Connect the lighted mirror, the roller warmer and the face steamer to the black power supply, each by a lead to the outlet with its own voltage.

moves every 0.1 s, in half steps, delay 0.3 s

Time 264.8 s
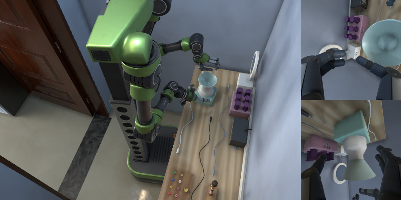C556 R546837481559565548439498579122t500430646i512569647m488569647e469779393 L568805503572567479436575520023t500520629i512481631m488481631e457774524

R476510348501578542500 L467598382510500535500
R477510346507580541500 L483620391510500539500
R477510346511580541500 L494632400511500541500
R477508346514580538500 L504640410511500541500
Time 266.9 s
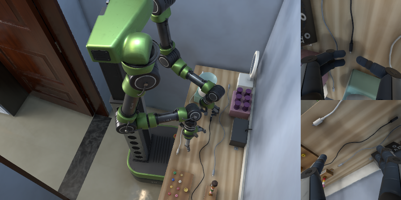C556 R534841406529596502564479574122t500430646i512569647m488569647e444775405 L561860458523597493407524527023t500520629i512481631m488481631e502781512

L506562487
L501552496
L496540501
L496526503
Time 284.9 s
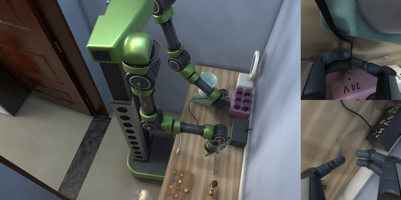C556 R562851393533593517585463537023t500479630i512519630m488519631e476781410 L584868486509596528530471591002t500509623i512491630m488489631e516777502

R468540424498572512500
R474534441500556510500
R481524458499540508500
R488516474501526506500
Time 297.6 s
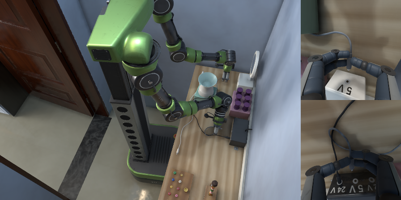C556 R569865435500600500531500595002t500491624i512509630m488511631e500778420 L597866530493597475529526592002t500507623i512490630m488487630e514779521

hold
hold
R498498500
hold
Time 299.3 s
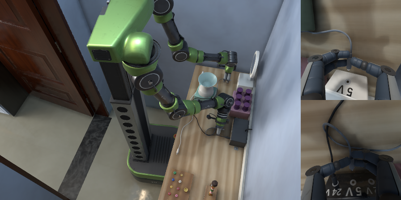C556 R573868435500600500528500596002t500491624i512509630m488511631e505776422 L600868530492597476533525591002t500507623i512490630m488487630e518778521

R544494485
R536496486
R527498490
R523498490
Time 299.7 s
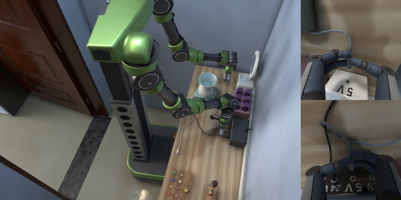C556 R578868434497600501527500596002t500491624i512509630m488511631e511774423 L600868530492597476533525591002t500507623i512490630m488487630e518778521

R523496490
R527496490
R531494489
R533494489
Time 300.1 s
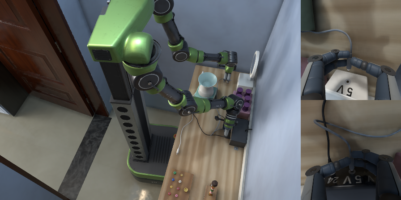C556 R583867432495600502527500596002t500491624i512509630m488511631e518771424 L600868530492597476533525591002t500507623i512490630m488487630e518778521

hold
Ri500483489m500480487
hold
hold
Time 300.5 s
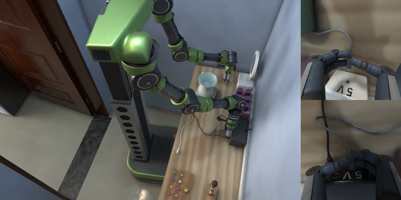C556 R585867431494600502526500596002t500492624i512509630m488512631e523768425 L599868530492597476533525591002t500507623i512490630m488487630e518778521

R521494493
hold
R519494493t500516489
R508496497t500510494i500490493m500486491 L501500494500496502500
R496498499t500498501i500501498m500498496 L501500492500492502500
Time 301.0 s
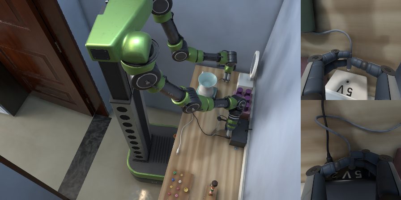C556 R586867431494600501526500596002t500492624i512509629m488512631e524767425 L599868530492597476533525591002t500507623i512490630m488487630e518778521

R494498499t500489505i500510501m500507499 L501500492501490504500
Rt500487505i500511501m500508499 L499498492500490502500
Rt500487505i500512502m500508500 L497498496500492502500
R492498501t500494502i500505501m500506501
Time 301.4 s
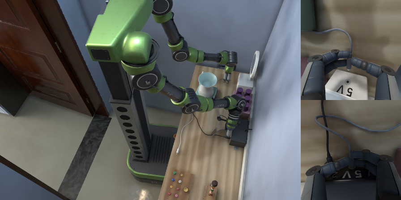C556 R586867431495600501527500596003t500491625i512510629m488513631e523768425 L600868529492597476531526592002t500507623i512490630m488486630e518778521

Rt500499500
R492496501i500499500m500501500
R485484505m500499500 L498498498
R473470506500502500500m500498500
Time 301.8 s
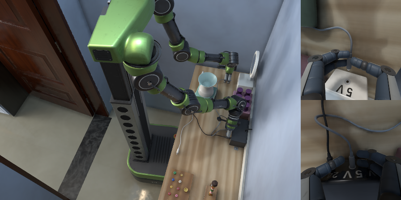C556 R586867431495600502527500596026t500478630i512521631m488521630e521769424 L600868528492597475527526593002t500507623i512490630m488486630e519778521

R453450510502504498500
R434434507501512494500
R412426492503528481500
R393424477505546471500
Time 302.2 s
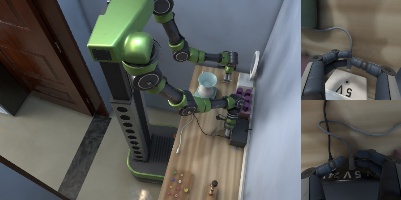C556 R583865432495600501527500596024t500479629i512520630m488520631e518771424 L600868529492597475526526593002t500507623i512490630m488486630e519778521

R381430463510562464500
R373440454514572461500
R370452448517578465500
R368464446517580469500
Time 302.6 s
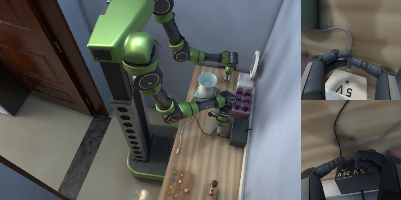C556 R571854431505600503541495591024t500479629i512520630m488520631e499778418 L600868529492597475526526593002t500507623i512490630m488486630e519778521

R366476445520582474500
R364486445521582478500 L500498500
R362498447520584485500
R362510447520586489500
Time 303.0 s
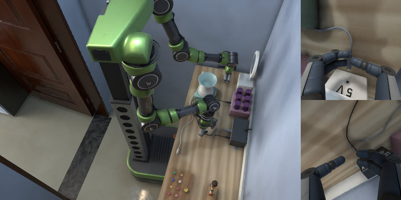C556 R552847424525597505570478568024t500479629i512520630m488520631e472781409 L599868528492597475526526593002t500507623i512490630m488486630e519778521

R364524447519586495500
R366536449518586501500
R373548452514582510500
R384554456510576515500
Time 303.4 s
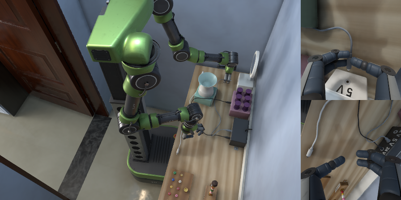C556 R532847415536593502589465529024t500479629i512520630m488520631e447776404 L600868528492597475526526593002t500507623i512490630m488486630e519778521

R403552463509562517500
R425544472506548515500
R448532482504534512500
R466522487502522510500
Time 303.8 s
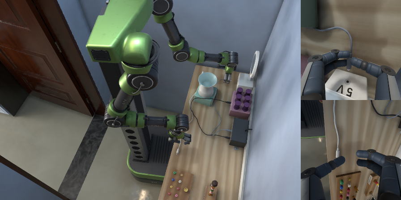C556 R513854407531595495594468486024t500479629i512520630m488520631e431770411 L600868528492597475526526593002t500507623i512490630m488486630e519778521

R481512493501512506500
R489506496
hold
hold
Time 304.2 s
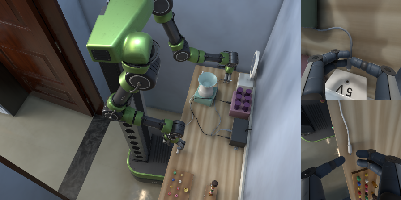C556 R505859404524597492591475468024t500479629i512520630m488520631e430768420 L600868528492597475526526593002t500507623i512490630m488486630e519778521

hold
L512498496500500502500
L525498492
L539496488501500504500
L544496485503500504500
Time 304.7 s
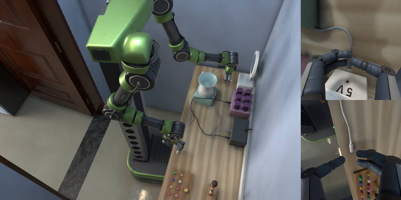C556 R504860404523597492591476467024t500479629i512520630m488520631e430768421 L600868528492597475526526593002t500507623i512490630m488486630e519778521

L542496487
L537496488
L527498490
L523498492
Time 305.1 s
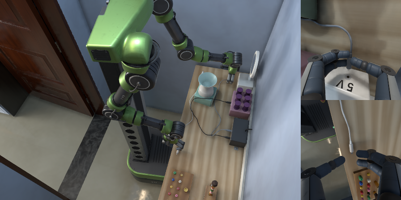C556 R504860404523597492591476467024t500479629i512520630m488520631e430768421 L604868527491597476526526593002t500507623i512490630m488486630e526776521

L523498492
L527496492
L531494489
L535492488
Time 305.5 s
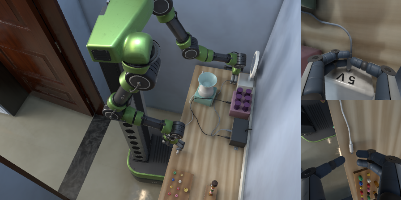C556 R504860404523597492591476467024t500479629i512520630m488520631e430768421 L610868525490597477526525593002t500507623i512490630m488486630e532773520

hold
hold
hold
hold
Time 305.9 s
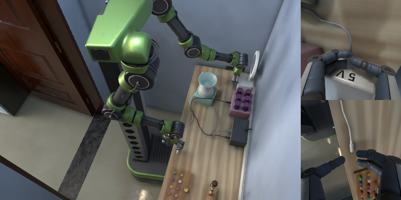C556 R504860404523597492591476467024t500479629i512520630m488520631e430768421 L612868525489597476525526593002t500507623i512490630m488487630e536771520

hold
L507496495t500487492i500516490m500516490
L498498498t500496499i500507495m500508495
L496498499t500506504i500497499m500499499
L496498499t500510506i500493500m500496500
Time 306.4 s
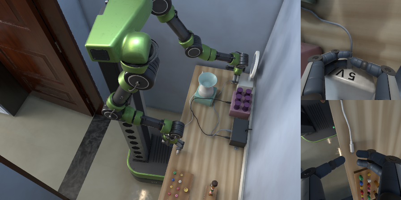C556 R504860404523597492591476467024t500479629i512520630m488520631e430768421 L612868525489597476525526593002t500508623i512490630m488487630e537771520

Lt500511506i500492500m500496500
Lt500510505m500496501
Lt500504502i500498501m500497501
L494496503t500499500
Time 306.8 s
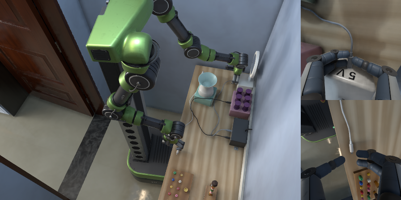C556 R504860404523597492591476467024t500479629i512520630m488520631e430768421 L612868525490597476526525593006t500510625i512489630m488486630e536772520

L485486507t500498499
L474470514m500501500
L455450523500496500500
L440434532500488500500
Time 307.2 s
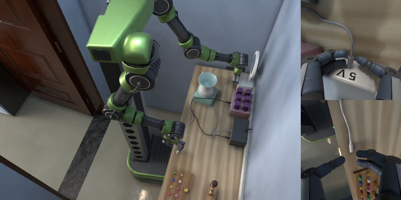C556 R505860404523597492591476467024t500479629i512520630m488520631e430768421 L612868524490597476526525593021t500520630i512482631m488482631e535772520

L423424539500466500500
L412420545500446500500
L405426550500428500500
L403436550500418498500
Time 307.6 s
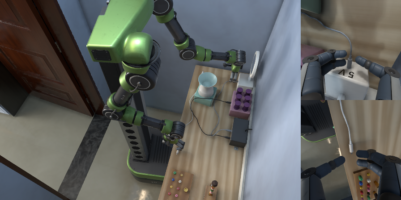C556 R505860404523597492591476467024t500479629i512520630m488520631e430768421 L608863527490597476525525593019t500518629i512483631m488483631e526776521

L401448550500412498500
L400460548502412500500
L402470548502412500500
L402480548502412500500
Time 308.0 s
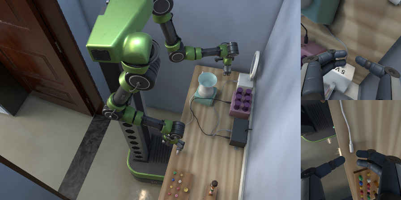C556 R504860404523597492591476467024t500479629i512520630m488520631e430768421 L596852533497597475500525597018t500518629i512483631m488483631e511780521

L404492548502412500500
L404502548502412500500
L408512547502416502500
L416520542502422502500
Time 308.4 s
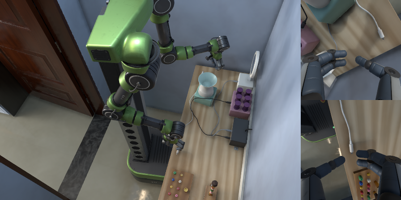C556 R504860404523597492591476467024t500479629i512520630m488520631e430768421 L582846541510597477457525587018t500518629i512483631m488483631e498781520

L429524536502436502500
L445522525502450500500
L462516518500466500500
L476510512500478500500
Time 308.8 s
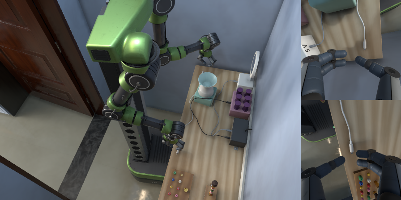C556 R504860404523597492591476467024t500479629i512520630m488520631e430768421 L566847549520597486420525555018t500518629i512483631m488483631e489781517

L487506506
hold
hold
hold
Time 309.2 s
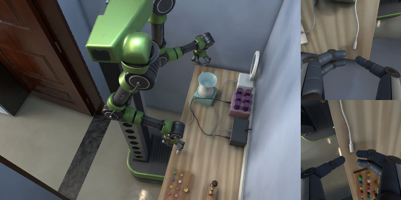C556 R504860404523597492591476467024t500479629i512520630m488520631e430768421 L559849553523597491410525535018t500518629i512483631m488483631e485781515

hold
hold
hold
L500500502
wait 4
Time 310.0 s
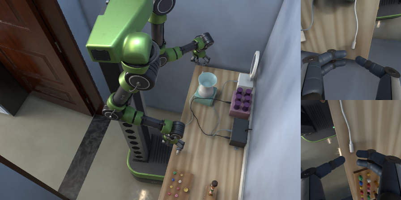C556 R504860404523597492591476467024t500479629i512520630m488520631e430768421 L558850553523597491409525533018t500518629i512483631m488483631e485781515

L500502500
R500498498e496508503 L500508498e500510500
Re492516503 L500520498e500522500
Re488526504 L500532498e500534500
R498498500e486534502 L500538500e500542500
Re486536502 L500542500e500544500
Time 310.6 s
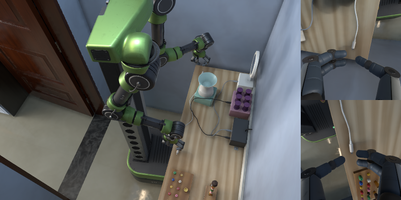C556 R504860404523597492591476467024t500479629i512520630m488520631e430769421 L558851554523597491409525533018t500518629i512483631m488483631e485781515

R498500500e488534502 L500540500e500542500
R500502500e492528501 L500532500e500534500
L498520500e500522500
hold
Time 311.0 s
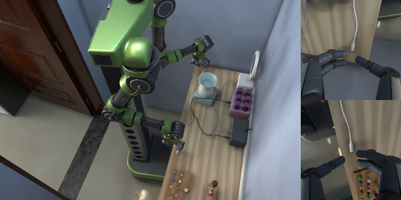C556 R504860404523597492591476467024t500479629i512520630m488520631e429773421 L558857554523597491409525533018t500518629i512483631m488483631e485786515

hold
hold
hold
R506512501503500504500 L503514493503506506500t500502500i500498500m500497500
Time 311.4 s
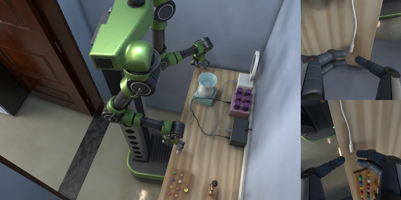C556 R504860404523597492591476467024t500479629i512520630m488520631e427777422 L558860554523597491409525533018t500518629i512483631m488483631e485791515

R517528503504500510500 L506528487506512509500
R527548506506500515500 L511550480506518515500i500498500m500498500
R534564507507500517500 L512564476507520517500
R527566506 L509568480506516515500
R517562503504500510500 L504562487
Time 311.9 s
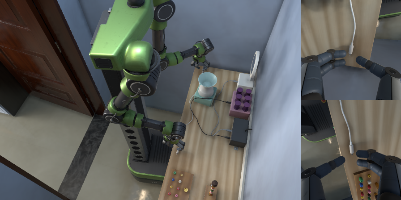C556 R505862404520598493592478467024t500479629i512520630m488520631e429778421 L559862553520598492409522536022t500520629i512481631m488481631e486791515

R507550503 L501550494
R498540502 L498538498500502500500
R498526500 L498524500
hold
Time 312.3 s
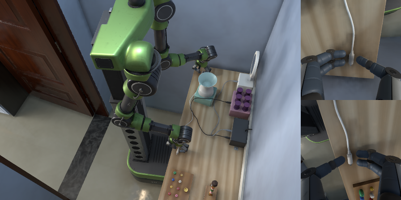C556 R509871405514599495593485466024t500479629i512520630m488520631e438783418 L560871550512599494411514544023t500520630i512481631m488481631e490791518

Rt500498503 Lt500503503
Rt500496504
Rt500495505 Lt500506505
Rt500494506 Lt500506506
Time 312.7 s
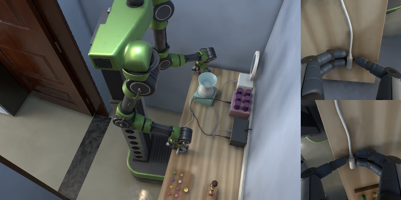C556 R509875406513599496593487466020t500482626i512520630m488520631e441784417 L559875550512599494412513545019t500517626i512481631m488481631e491791518

Rt500499505i500496500m500496500 Lt500501505i500505500m500504500
Rt500501504i500495500m500495500 Lt500499504m500505500
Rt500501503i500495500m500495500 Lt500499503i500505500m500505500
Rt500502503i500495500m500495500 Lt500498503i500505500m500505500
Rt500501503i500495500m500495500 Lt500499503i500505500m500505500
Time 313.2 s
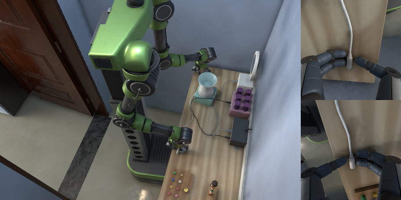C556 R509875406512599496593487466020t500483626i512520630m488520631e441784417 L559875550512599494411513545019t500517626i512481631m488481631e491791518

Rt500501503i500495500m500495500 Lt500499503i500505500m500505500
Rt500496503i500495500m500500499 Lt500504504i500505500m500500499
Rt500496503i500499500m500499500 Lt500499501i500504498m500504498
Rt500505498i500494496m500493496 Lt500490494i500511493m500511493
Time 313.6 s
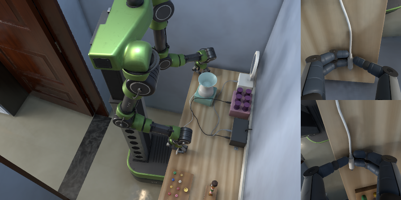C556 R509875406512599496593487466009t500488626i512513631m488513631e441784417 L559875550512599494412513545008t500512626i512488631m488487631e491791518

Rt500514492i500488492m500485492 Lt500482487i500516488m500518489
Rt500519486i500483488m500481488 Lt500481486i500517488m500519488
Rt500518487 Lt500483488m500518489
R500502500500500498500t500517489i500484490 L500502498
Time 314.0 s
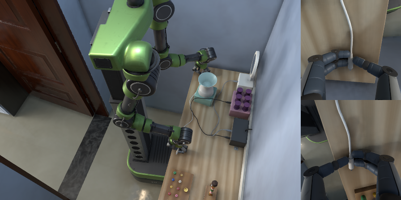C556 R509875405513599496593487466007t500487626i512510630m488512631e441784417 L560875550512599494412514545005t500511626i512490630m488488630e491791518

R500486500497500494500t500515490 L500488498497500496500i500517490
R502464502496496488500t500515491 L497470496497502492500t500485491
R514438512493486479500 L488444490497512492500
R530418524491472469500 L477424481497526494500
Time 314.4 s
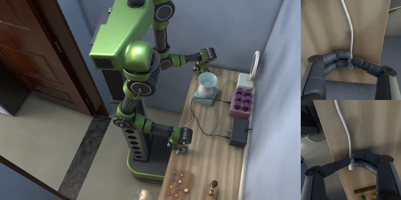C556 R509875405513599495593486466002t500491623i512509629m488511629e441784417 L560876550512599494412514545002t500509623i512491629m488489629e491791518

R553414542486454462500 L460424468502546502500
R574418557483438460500 L449432458508562509500
R594430570480426467500 L441448449514574514500
R608442578478418475500 L438460445517578516500
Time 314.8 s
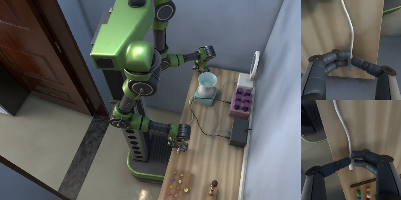C556 R511870406519598494593480470002t500492623i512509630m488511631e435781415 L560871549515599492413517547002t500509623i512491630m488489631e487791516

R617456583475416486500 L438472445521582515500
R621468586473414494500 L438480445520582513500
R620484588470414503500 L437490445522582511500
R620496588469414511500 L435496446524582508500
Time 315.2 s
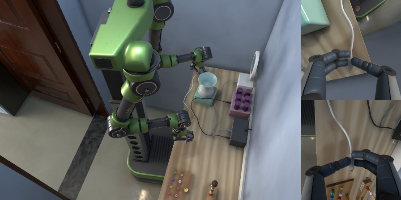C556 R524857416541591495591460508002t500492623i512509630m488512631e436781400 L551860542507600493435510576002t500509623i512491630m488489631e475789515

R619508586471416519500 L432504444523582506500
R617518583472420527500 L432510444523582504500
R609528576475424536500 L435518446523578502500
R600536569478430542500 L439522447522576500500
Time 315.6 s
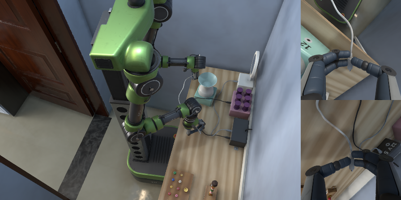C556 R543853429543590501577463553002t500492623i512509630m488512631e455788400 L541858533500600504473496596002t500508623i512491630m488488631e462786522

R595544562483436547500 L447530450520572497500
R594552554488442549500 L456538450517568495500
R585550537491454542500 L477542457514552496500
R572542517495470529500 L498538464510534498500
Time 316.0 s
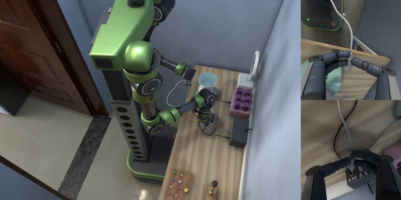C556 R559857441526596503553483583002t500492623i512509630m488512631e480791412 L531860525502599517514483598002t500508623i512491630m488488631e458781541

R551532500 L514530471
R531522493 L515520479
R515512492 L510510486
hold
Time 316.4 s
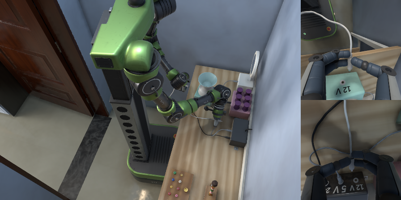C556 R573865448503600501531499595002t500492623i512509630m488512631e503786424 L527865519510597523542474587002t500508623i512491630m488488631e470781556

L502502498
R500500500
hold
hold
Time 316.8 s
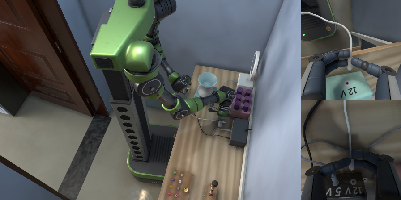C556 R577868447500600500528500596002t500492623i512509630m488512631e509784427 L529868517511596524545474585002t500508623i512491630m488488631e471782553

hold
hold
hold
L495498497
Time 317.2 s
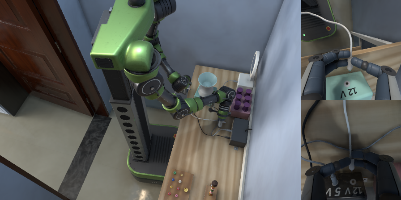C556 R577868447500600500528500596002t500492623i512509630m488512631e509784427 L530868517511597524545474585002t500508623i512491630m488488631e471782552

hold
hold
hold
R511498494501498504500
R523496492501498506500
